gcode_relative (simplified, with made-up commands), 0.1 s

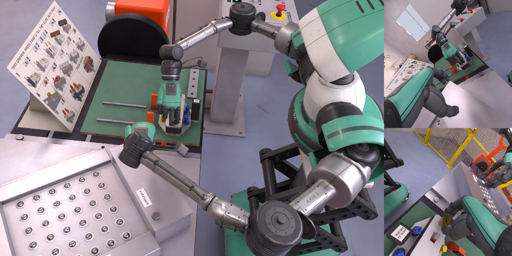R 497 -96 90, 0 -1 -100, -6 100 -1, 17, tips 13 27 124, 24 59 126, 6 59 126, -10 40 63, -21 39 57. L 561 116 178, 1 -21 -98, -4 98 -21, 67, tips 15 -6 125, 24 -88 126, 6 -88 125, -10 -40 66, -21 -39 59. Base. Camera 480 752 951, -4 -68 -73, -100 -2 7

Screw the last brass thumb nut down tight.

T1 G91 G1 X0.3 Y-0.4 Z-0.1 A0.0 B-0.1 C-10.1 S1.9
T1 M100 (ring) 0.0 0.0 -1.3
T2 G91 G1 X0.0 Y0.0 Z0.0 A0.0 B0.0 C0.0 S67.6
